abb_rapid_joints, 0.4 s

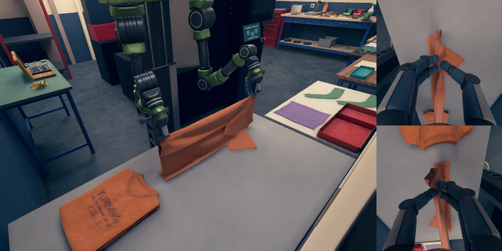R joints 21 0 139 11 -100 168, 425 -330 246, 0 -1 -100, -100 5 0, 0, tips 0 -8 145, 12 3 146, -12 3 146. L joints 13 0 138 12 -99 168, 442 282 245, 0 -1 -100, 100 -9 0, 1, tips 0 10 146, 12 -8 146, -12 -7 146. Torso joints 672. Base. Camera 1000 -645 762, -64 51 -58, 64 77 -3
T_ROB_R: MoveAbsJ [20.8,-0.1,138.7,11.3,-99.6,167.9], vmax, fine, tool0;
T_ROB_R: g_MoveTo 0.0;
T_ROB_R: Set_thumb [0.0,-8.5,144.7];
T_ROB_R: Set_index [11.5,3.0,146.1];
T_ROB_R: Set_middle [-11.5,3.2,146.2];
T_ROB_L: MoveAbsJ [13.4,0.3,137.9,12.1,-99.2,168.0], vmax, fine, tool0;
T_ROB_L: g_MoveTo 0.9;
T_ROB_L: Set_thumb [0.0,10.4,145.5];
T_ROB_L: Set_index [11.5,-8.2,146.4];
T_ROB_L: Set_middle [-11.5,-7.0,146.1];
Set_torso [671.8];
Set_base [0.0,0.0,0.0];

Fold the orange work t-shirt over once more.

T_ROB_R: MoveAbsJ [22.7,-2.3,142.7,12.5,-102.0,167.1], vmax, fine, tool0;
T_ROB_R: Set_thumb [0.0,21.1,125.9];
T_ROB_R: Set_index [11.5,-20.0,133.1];
T_ROB_R: Set_middle [-11.5,-20.7,132.0];
T_ROB_L: MoveAbsJ [14.6,-2.1,142.2,12.9,-101.5,167.6], vmax, fine, tool0;
T_ROB_L: g_MoveTo 0.0;
T_ROB_L: Set_thumb [0.0,-21.0,126.0];
T_ROB_L: Set_index [11.5,15.8,133.7];
T_ROB_L: Set_middle [-11.5,16.3,133.8];
Set_base [0.0,-0.1,0.0];
